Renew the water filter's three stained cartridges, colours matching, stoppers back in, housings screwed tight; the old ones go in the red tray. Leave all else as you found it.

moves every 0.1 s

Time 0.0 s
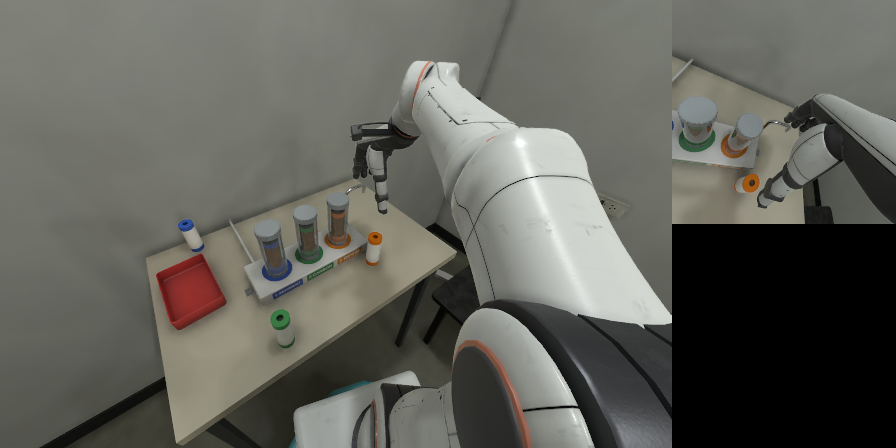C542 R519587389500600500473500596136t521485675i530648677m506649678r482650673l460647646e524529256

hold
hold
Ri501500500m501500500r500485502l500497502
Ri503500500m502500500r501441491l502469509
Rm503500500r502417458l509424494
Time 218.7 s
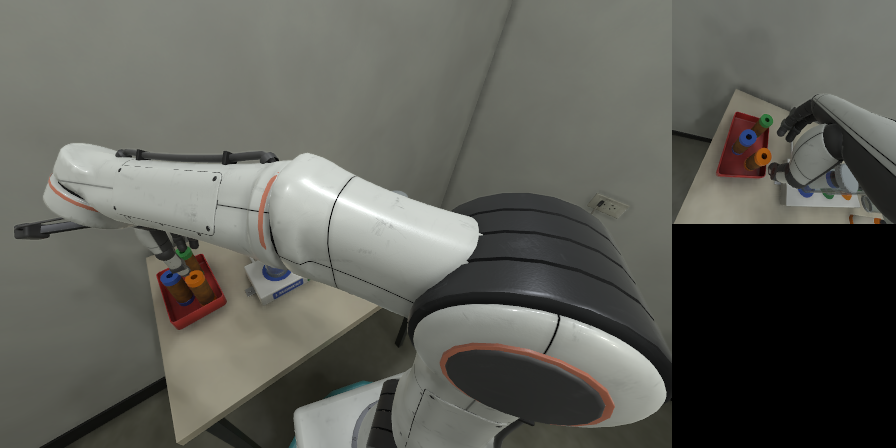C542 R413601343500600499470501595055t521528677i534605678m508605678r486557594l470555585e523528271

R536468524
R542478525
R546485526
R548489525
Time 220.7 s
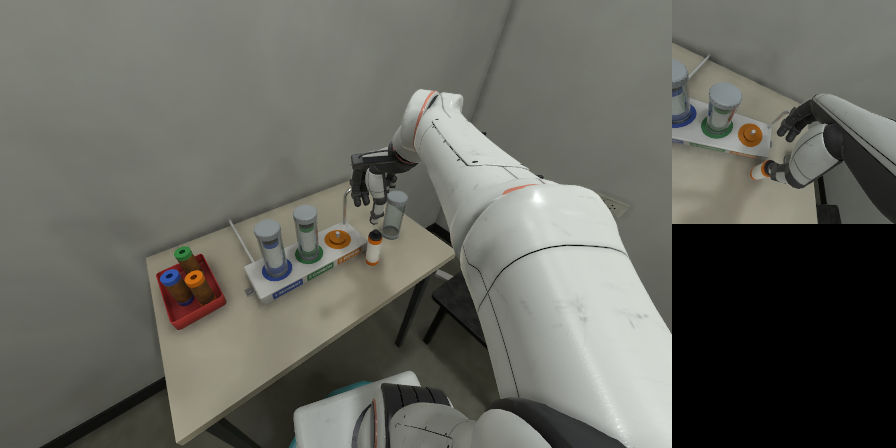C542 R517595378499600499470500595055t521528677i534605678m508605678r486557594l470555585e522531246

R520526499
R510521499
R504515499
R502512500
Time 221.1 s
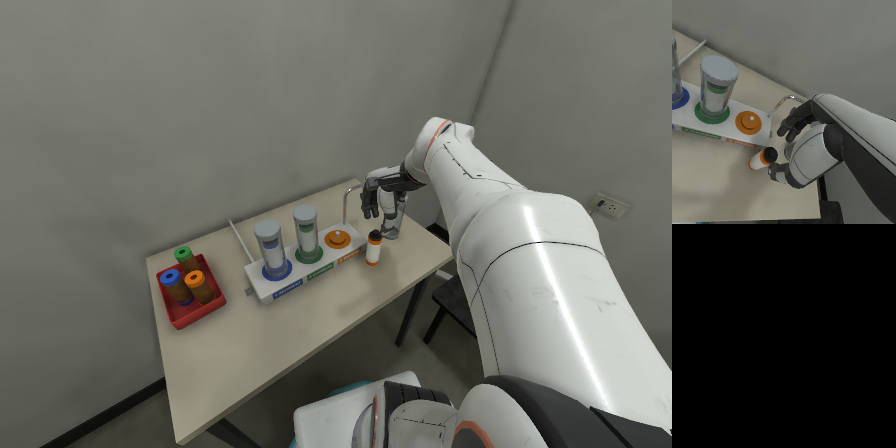C542 R524606377500600499470501595055t521528677i534605678m508605678r486557594l470555585e521531247

R501508500
R500505500
R500502500
hold
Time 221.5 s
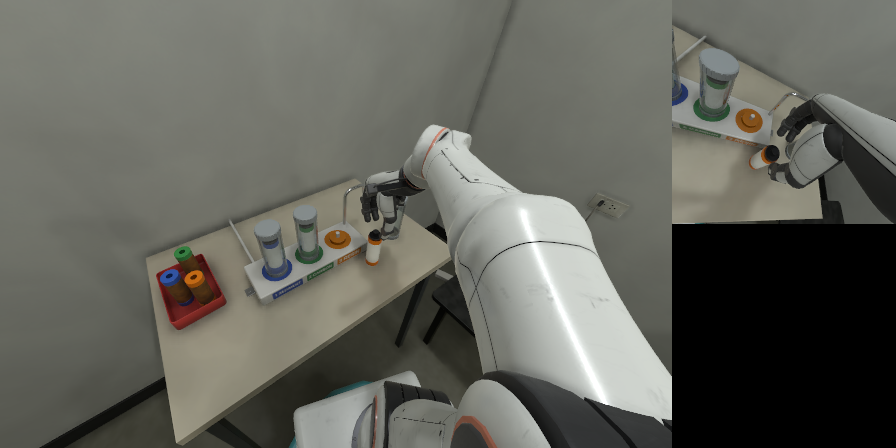C542 R525608377500600499470501595055t521528677i534605678m508605678r486557594l470555585e521531248

hold
hold
R500509499
R499519499
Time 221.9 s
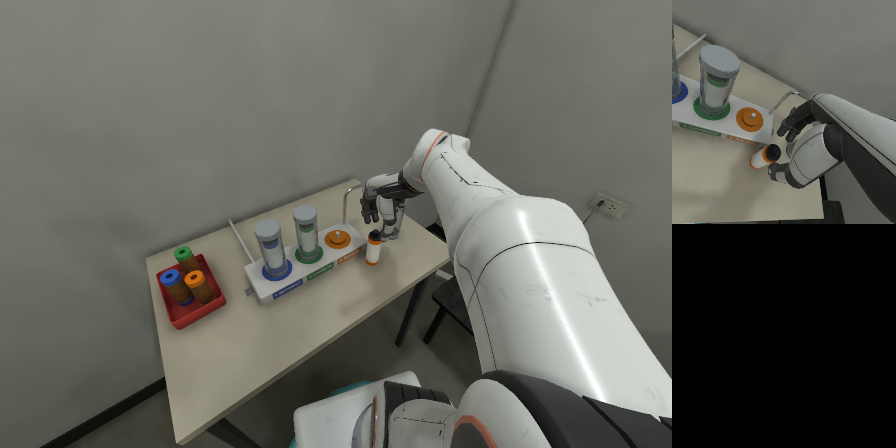C542 R525611377500600499470501595055t521528677i534605678m508605678r486557594l470555585e521531248

R499523500
R500519500
R500514499
R501510500
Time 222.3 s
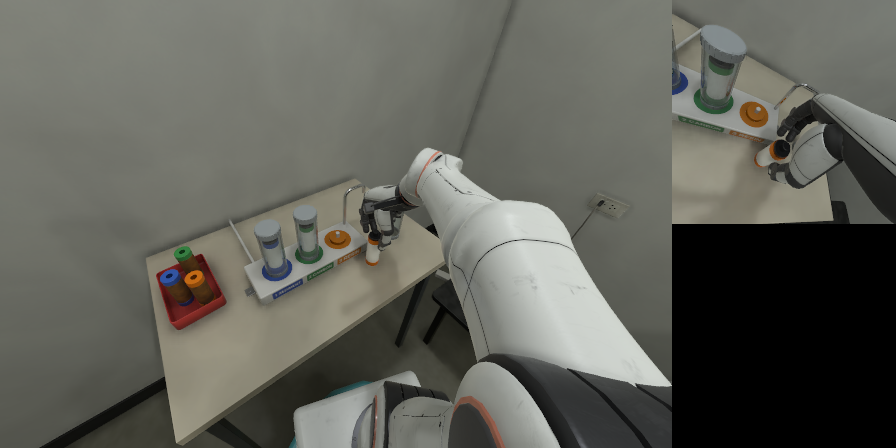C542 R524618377500600499470501595055t521528677i534605678m508605678r486557594l470555585e522530249

hold
R500501500
hold
hold
Rt500504500i500497500m501497500
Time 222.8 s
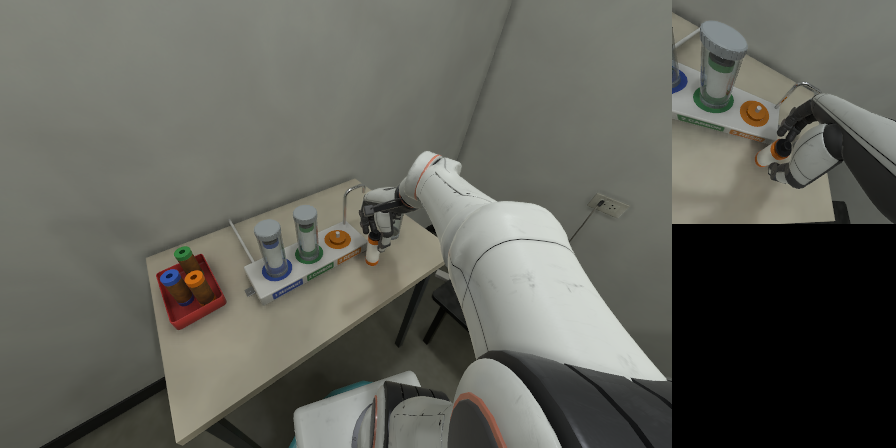C542 R524620377500600499470501595055t521528677i534605678m508605678r486557594l470555585e522530250

Rt500506500i500495500m501494500
Ri500495500
Rt500505500i500495500m500494500
Rt500505500i500495500m500494500
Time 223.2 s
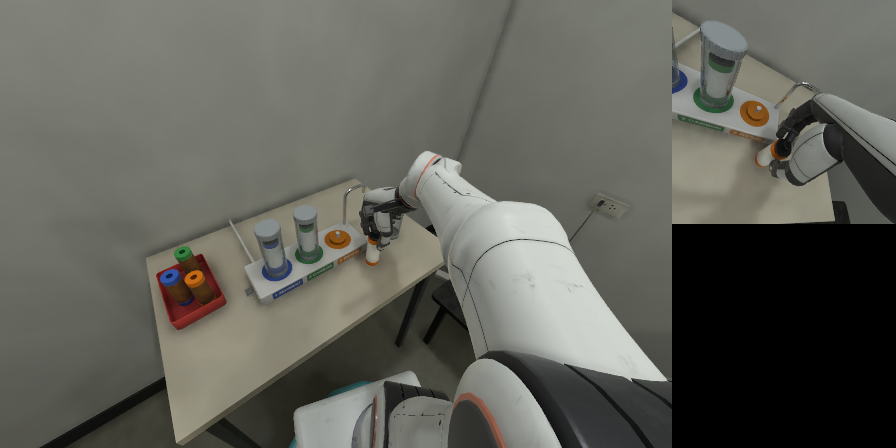C542 R524620377500600499470501595042t521535677i534599678m509598678r486557594l470555585e522530250

Rt500505500i500495500m500494500
Rt500505500i500495500m500494500
Rt500500499i500495500m500499500
Rt500502499i500499500m500498499
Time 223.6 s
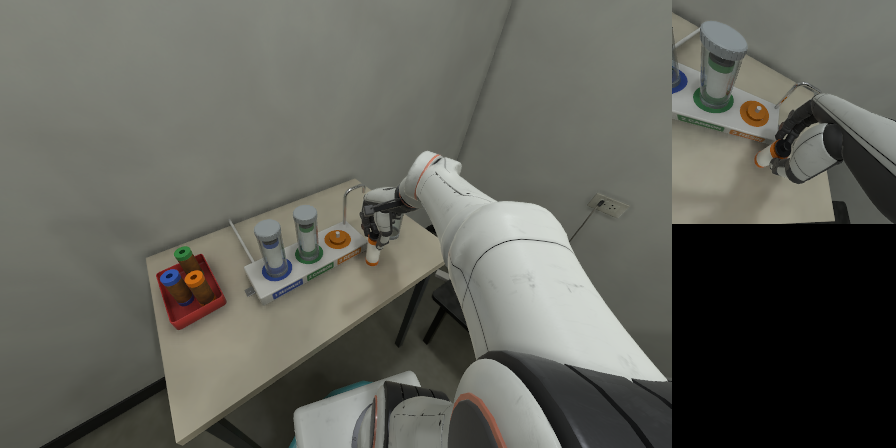C542 R524620377500600499470501595035t521537677i534593678m509593679r486557594l470555585e522530250

Rt501517496i499494498m499492497r500500498l501501498
Rt503532491i498488496m499485494r500500496l501501496
Rt504541486i497482494m499480492r500500496
R500498500r500500496l501501496
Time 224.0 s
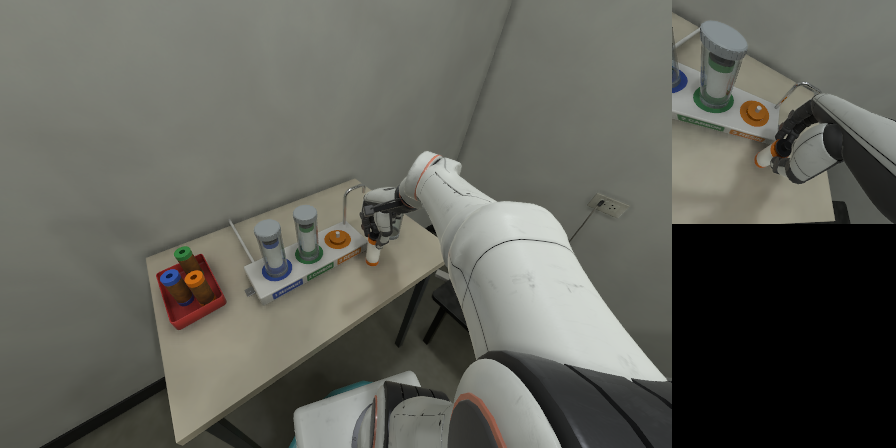C542 R524620377500600499470501595031t521540676i534592678m509593678r486557590l470556581e522530250

R500491500i497481494m499479491r500500496l501501496
R500481500500498500500r500501496
R500469500500497500500r500501496l500501497
R497460502500495500500
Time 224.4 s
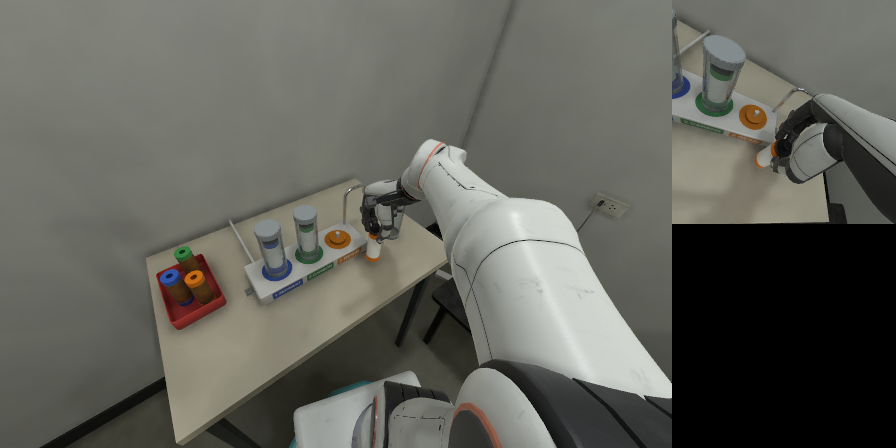C542 R524613377500600499468501595030t521541676i534592678m509593678r486558585l470557577e521530248

R485458509500494500500r500501496l500501497
R472463516500494500500
R462474521500493500500r500501497l500501497
R458485523500493501500
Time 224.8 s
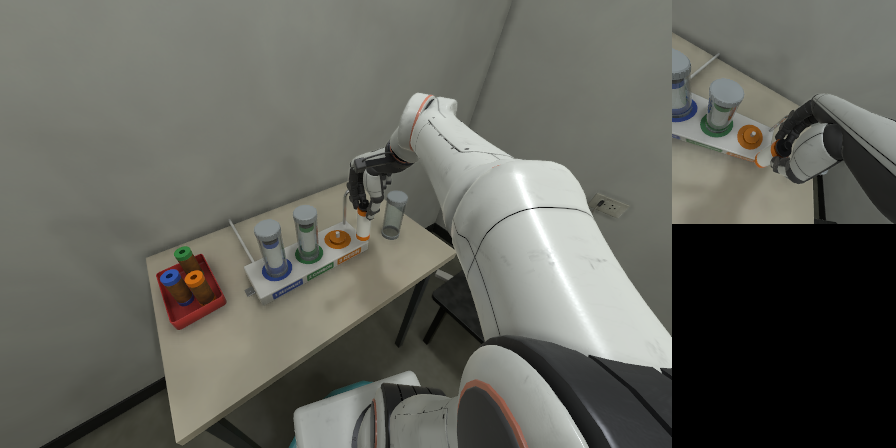C542 R513597383501600500459501591030t521541677i534592678m509593678r486559581l469559574e524529253

R463494521500495501500r499502498
R469498517500496501500
R479503511501497501500
R487506507501498501500
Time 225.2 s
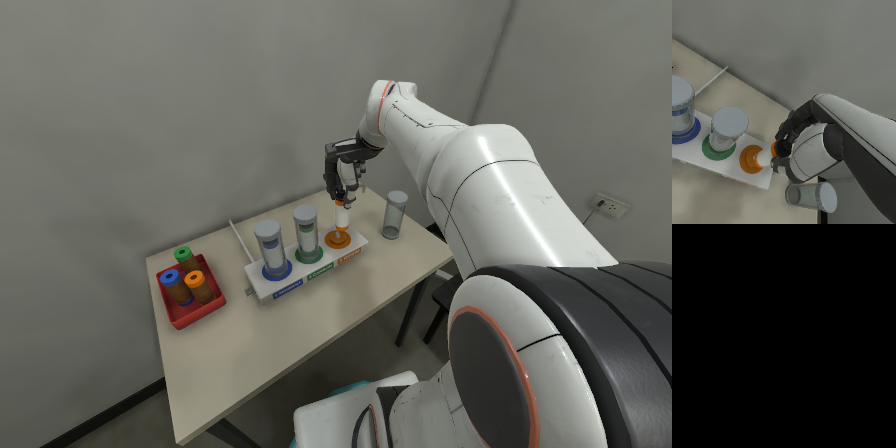C542 R500596391501600499453502588030t521541676i534592678m509593678r485560580l469559572e526528262

R494508503
R498507501501499501500
R500505500
R501503500
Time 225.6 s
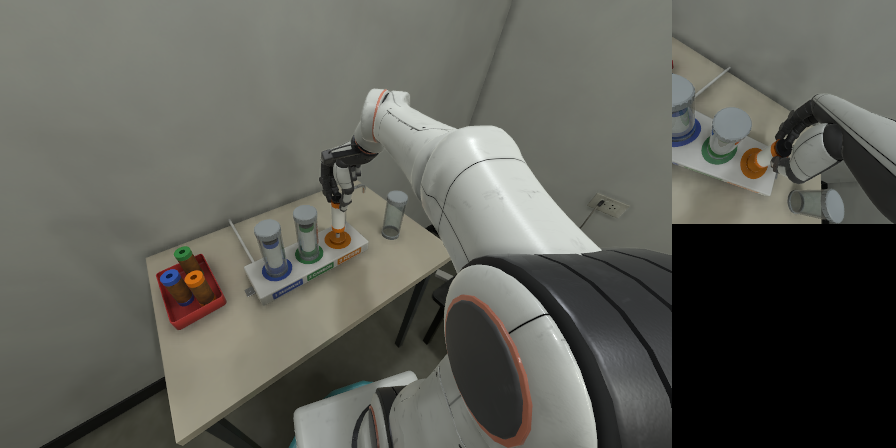C542 R498599392501600499452501587030t521541677i534592678m509593678r485560580l469559572e526528263

R501502500
hold
hold
hold
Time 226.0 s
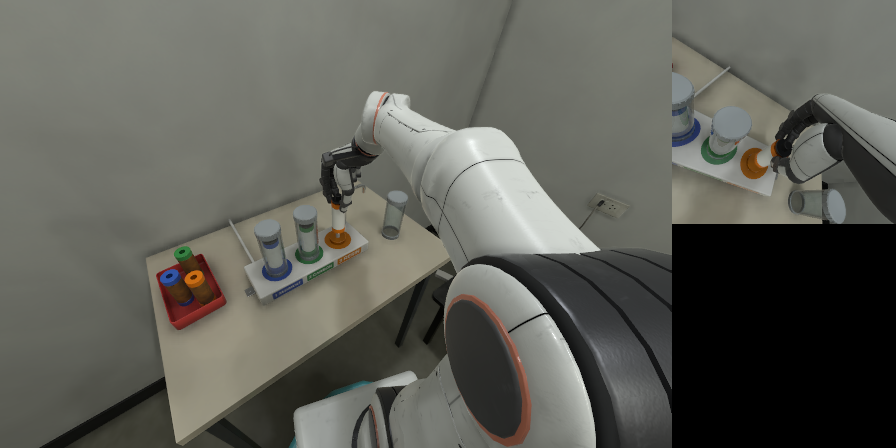C542 R498600392500600500452501588030t521541677i534592678m509593678r485560580l469559572e526528263

R500504498
R499508498
R499507499
R500505500
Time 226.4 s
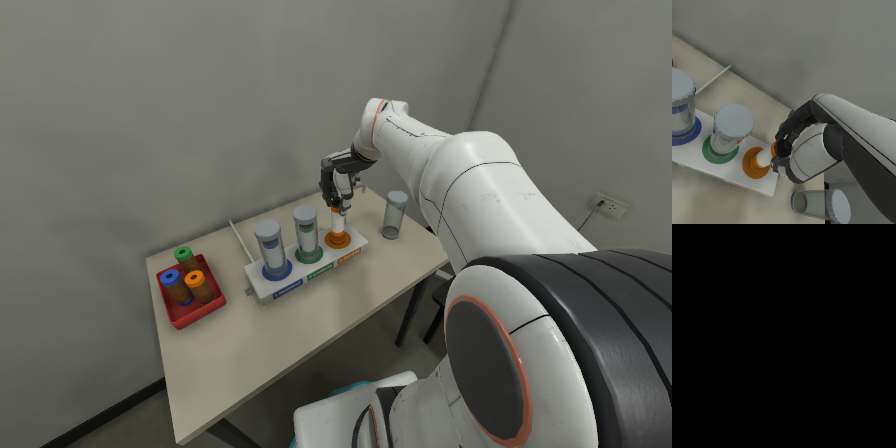C542 R498602392500600500452501588030t521541677i534592678m509593678r485560580l469559572e526528263

R501504499
R501505499
R500505499
R500506500
